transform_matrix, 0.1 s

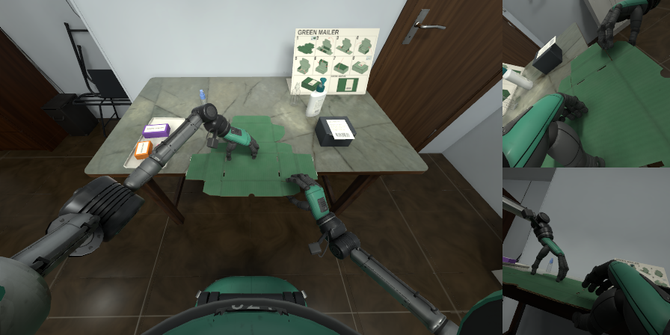R 437 -132 770, 66 58 -48, 60 0 80, 43, tips 15 18 125, 21 75 125, 4 75 126, -12 76 122, -28 78 109. L 575 37 777, 1 1 -100, -15 99 1, 78, tips 15 1 124, 21 -93 126, 5 -92 125, -12 -95 122, -28 -94 107. Base. Head 0 45. Camera 133 1 1282, 61 0 -79, 0 -100 0
right matrix: -0.462 0.596 0.657 0.437 0.816 -0.005 0.578 -0.132 0.348 0.803 -0.484 0.770; gripper: 0.043; thumb: 0.015 0.018 0.125; index: 0.021 0.075 0.125; middle: 0.004 0.075 0.126; ring: -0.012 0.076 0.122; little: -0.028 0.078 0.109
left matrix: -0.989 -0.149 0.009 0.575 -0.149 0.989 0.014 0.037 -0.011 0.012 -1.000 0.777; gripper: 0.078; thumb: 0.015 0.001 0.124; index: 0.021 -0.093 0.126; middle: 0.005 -0.092 0.125; ring: -0.012 -0.095 0.122; little: -0.028 -0.094 0.107
base: 0.000 0.000 0.000
head: 0.000 0.786

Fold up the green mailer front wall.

right matrix: -0.461 0.599 0.654 0.440 0.816 -0.004 0.579 -0.080 0.349 0.801 -0.487 0.770; thumb: 0.014 0.018 0.125; little: -0.027 0.078 0.109
left matrix: -0.988 -0.155 -0.002 0.575 -0.155 0.987 0.049 0.039 -0.005 0.049 -0.999 0.765; gripper: 0.082; index: 0.021 -0.094 0.126; middle: 0.003 -0.098 0.126; little: -0.028 -0.096 0.108
